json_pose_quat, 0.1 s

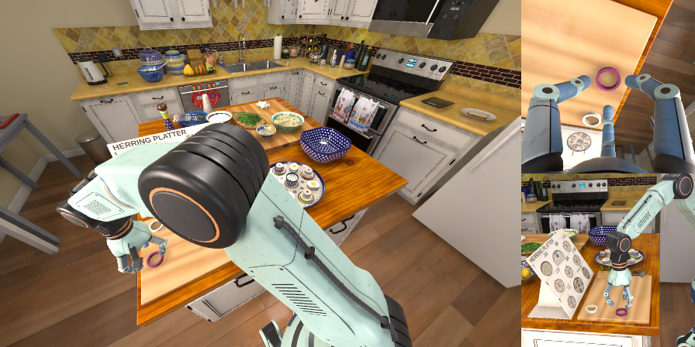R 394 377 69, 0 -1 -100, 28 96 -1, 58, tips 0 -37 146, 32 18 147, -32 18 147. Base. Camera 45 172 616, 64 -33 -70, -47 -89 0
{"arm": {"position": [0.394, 0.377, 0.069], "rotation": [0.001, -0.142, -0.990, 0.004], "gripper": 0.058, "thumb": [0.000, -0.037, 0.146], "index": [0.032, 0.018, 0.147], "middle": [-0.032, 0.018, 0.147]}, "base": [0.000, 0.000, 0.000]}

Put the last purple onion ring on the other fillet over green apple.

{"arm": {"position": [0.394, 0.378, 0.057]}}
